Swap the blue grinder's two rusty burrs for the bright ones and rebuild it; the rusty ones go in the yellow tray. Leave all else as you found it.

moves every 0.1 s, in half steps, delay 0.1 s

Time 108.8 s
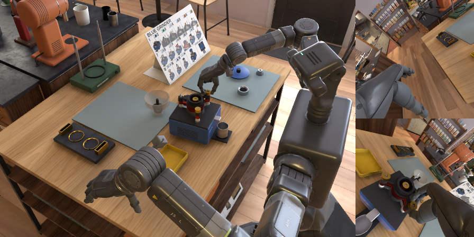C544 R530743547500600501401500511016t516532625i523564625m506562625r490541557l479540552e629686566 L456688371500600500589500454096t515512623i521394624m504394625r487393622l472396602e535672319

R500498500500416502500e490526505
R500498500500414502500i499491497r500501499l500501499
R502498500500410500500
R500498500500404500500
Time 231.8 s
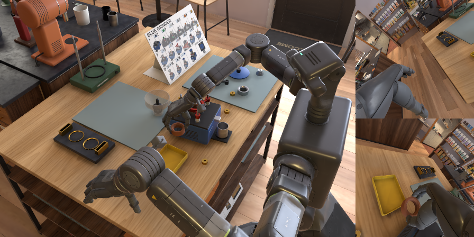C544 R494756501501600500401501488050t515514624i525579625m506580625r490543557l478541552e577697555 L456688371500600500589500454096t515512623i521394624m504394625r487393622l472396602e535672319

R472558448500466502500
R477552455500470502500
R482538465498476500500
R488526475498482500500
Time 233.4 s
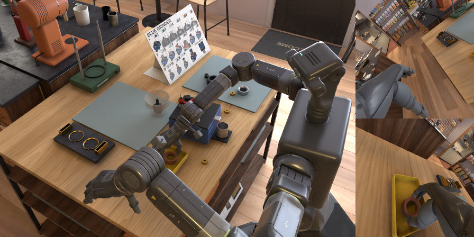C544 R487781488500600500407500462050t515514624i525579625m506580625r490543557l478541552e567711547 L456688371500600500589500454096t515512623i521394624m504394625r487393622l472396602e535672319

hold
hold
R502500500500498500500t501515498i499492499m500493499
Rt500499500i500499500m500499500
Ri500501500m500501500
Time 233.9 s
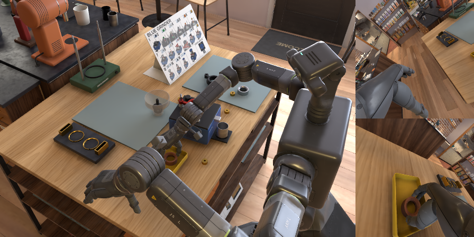C544 R487782488500600500407500462050t515514624i525579625m506580625r490543557l478541552e567711546 L456688371500600500589500454096t515512623i521394624m504394625r487393622l472396602e535672319

R504498502t500499500i500502500m500502500
R504484502t500499500i500502500m500502500
R504468502500504500500t500498500i500503500m500503500
R506450506500512500500t500494500i500506500m500506500r500499502l500500501
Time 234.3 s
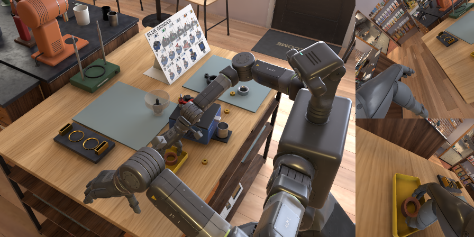C544 R487781488500600500408500462055t515512624i525582626m506582625r490543557l478541552e567711547 L456688371500600500589500454096t515512623i521394624m504394625r487393622l472396602e535672319

R517442511500522500500t500495500i499504500m500504500r500500504l500500503
R538440524500532500500t500497500r500499504l501498505
R557442536500538500500l501499503
R567446546500540500500r500500502l500500502e551470539
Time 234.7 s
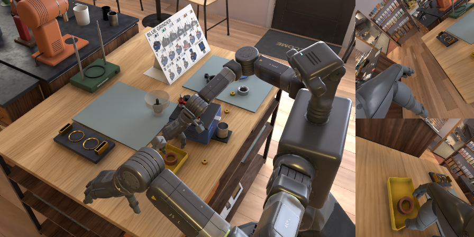C544 R493769492500600500402500481065t515507624i524586626m506587625r490542561l478540556e573705552 L456688371500600500589500454096t515512623i521394624m504394625r487393622l472396602e535672319

R565446550500540500500t500501500r500500502l500500502e553468537
R562446554500540500500e552468533
R556444558500540498500r499500502
R550444563500538498500l500500501
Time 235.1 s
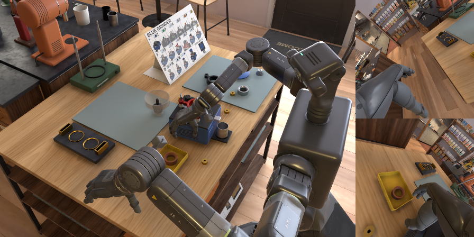C544 R505758503499600500400499509064t515507624i524586626m506587625r490542563l478540558e584699559 L456688371500600500589500454096t515512623i521394624m504394625r487393622l472396602e535672319

R545444567500538498500r500500502
R537446572500540498500r500499501
R531446576502540498500r500499501l501499501e543472515
R525452580502540498500r500499501e539474511
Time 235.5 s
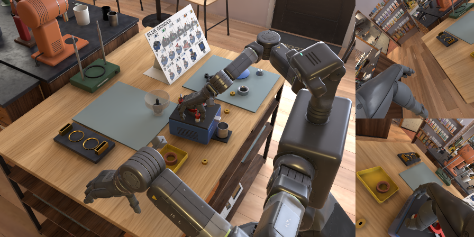C544 R512747516500600500406500535064t515507624i524586626m506587625r490541565l478540559e594694563 L456688371500600500589500454096t515512623i521394624m504394625r487393622l472396602e535672319

R520458583500538498500e541478511
R513468581500536500500e533484508
R509478574500532500500
R506490560500526500500
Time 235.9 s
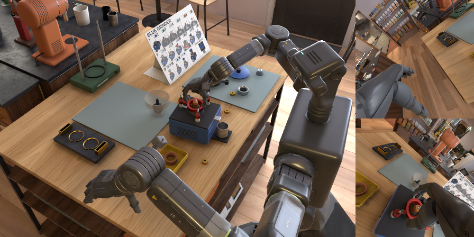C544 R515741532500600500418500557064t515507624i524586626m506587625r490541566l479539559e601691565 L456688371500600500589500454096t515512623i521394624m504394625r487393622l472396602e535672319

R503490544500518500500
R502496526
hold
hold
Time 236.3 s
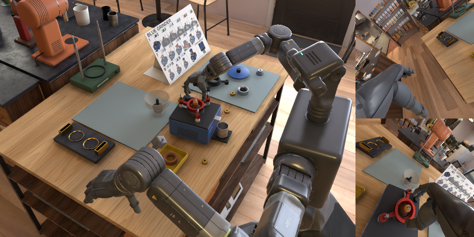C544 R516740538500600500423500563064t515507624i524586626m506587625r490541566l479539559e602691565 L456688371500600500589500454096t515512623i521394624m504394625r487393622l472396602e535672319

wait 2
R502518500500502500500t500502500i500498500m500497500
R502536500t500508500i500492500m500492500
R502542500t500511500i500488500m500488500
R502532502t500511500i500488500m500488500
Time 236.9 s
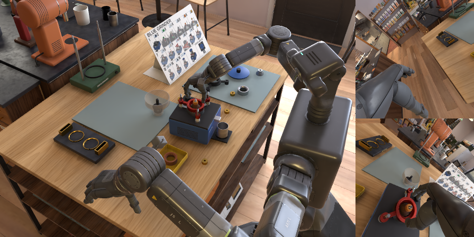C544 R516745537500600500423500564054t515512625i524581626m506581625r490541566l479539559e602694565 L456688371500600500589500454096t515512623i521394624m504394625r487393622l472396602e535672319

R502518502t500510500i500495500m500495500
Rt500503500i500495500m500495500
Rt500503500
Rt501503499i500497499
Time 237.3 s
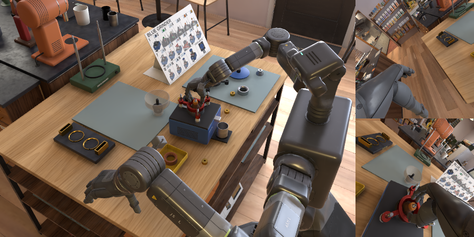C544 R516748537500600500423500564035t515522625i524571626m506572625r490541566l479539559e602695565 L456688371500600500589500454096t515512623i521394624m504394625r487393622l472396602e535672319

Rt501513497i499493498m500494498r500500498l500500498
Rt500504500i500494500m500495500r500500501l500500501
R500498502500498500500t500506501i500491501m500491501l500500501
Ri500496501m500496501r500500501
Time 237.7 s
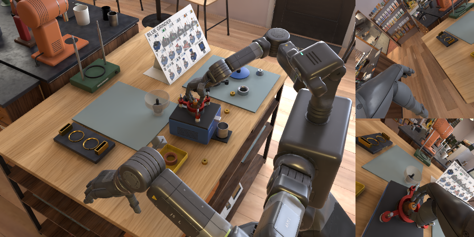C544 R516748537500600500423500564020t515530623i523565624m506566624r490541565l479539559e602695565 L456688371500600500589500454096t515512623i521394624m504394625r487393622l472396602e535672319

R502498502500500500500t500506499i500498499m500497499r500500499l500500499
Rt501513496i499496498m500494497r500500497l501500497
Rt501516494i499493497m499492496
Rr500500497l501501497
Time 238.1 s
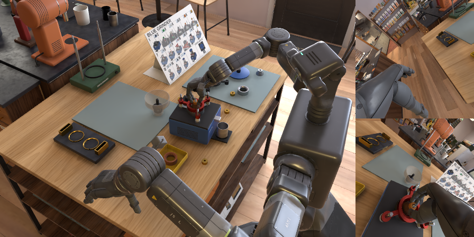C544 R516748537500600500423500564013t516534624i523561625m507562625r490541564l479539558e602695565 L456688371500600500589500454096t515512623i521394624m504394625r487393622l472396602e535672319

Rt501513496i499492498m500491497r500500497
R500494502i499493498m500492497l501500498
R500484502t501513496r500500497l500500498
R500470500l500500498
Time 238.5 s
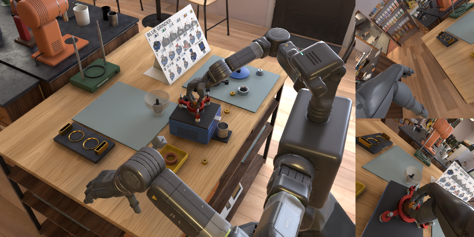C544 R516748537500600500423500564012t515534623i524561625m506561625r490541561l479540555e602695565 L456688371500600500589500454096t515512623i521394624m504394625r487393622l472396602e535672319

R500458500
R505456516500504500500m500494498r500501497l500501498e508476499
R513460541500510500500
R521480571500516500500
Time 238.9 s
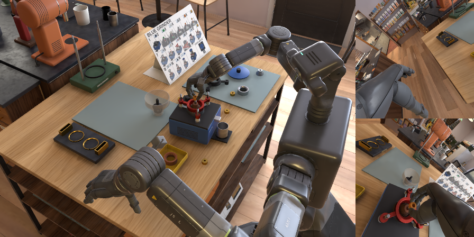C544 R516741538500600500423500564011t515534623i524561625m506560624r490541559l479540553e602692565 L456688371500600500589500454096t515512623i521394624m504394625r487393622l472396602e535672319

R526510592500516500500i498493498r500501499l500501499
R529540602500516500500
R527562598500516500500
R524576591500518500500r499501499
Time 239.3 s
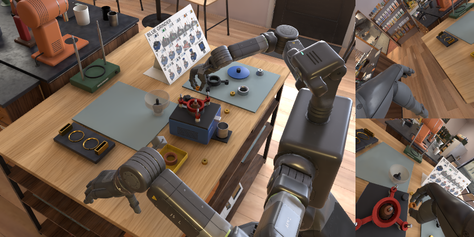C544 R521743557500600500432500573011t515534623i524561625m506560625r490542557l478541551e613695567 L456688371500600500589500454096t515512623i521394624m504394625r487393622l472396602e535672319

R522584583500518500500e528526504
R521588577500516500500e520524503
R521588577502516500500e512526501
R521590577502516502500e510530501
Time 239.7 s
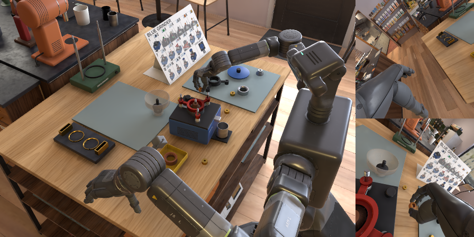C544 R525760573501600500440501580011t515534623i524561625m506560625r490543556l478542551e617700568 L456688371500600500589500454096t515512623i521394624m504394625r487393622l472396602e535672319

R521590577500516502500e504528500
R518588565500516500500
R511578543500514500500
R505566520502510500500
